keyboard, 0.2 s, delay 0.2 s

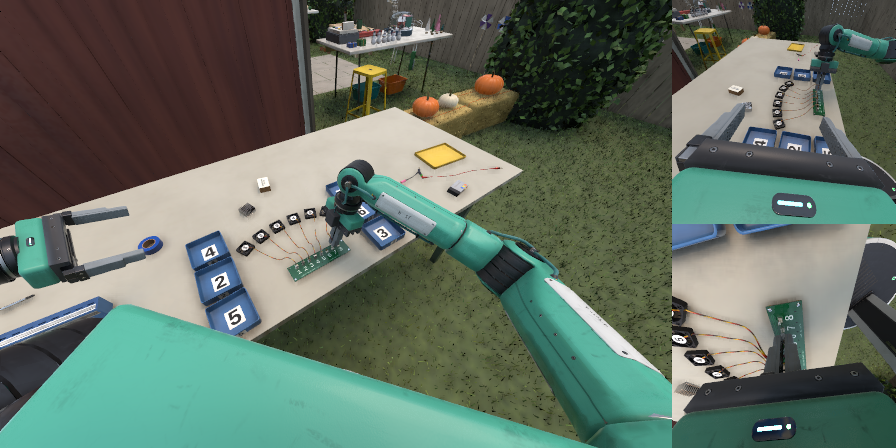R -5 522 388, -25 96 -16, 55 0 -83, 4. L -392 330 265, 70 33 63, 63 13 -77, 110. Camera 567, 0 76 66, 100 0 0

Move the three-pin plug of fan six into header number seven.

R> f2 x3
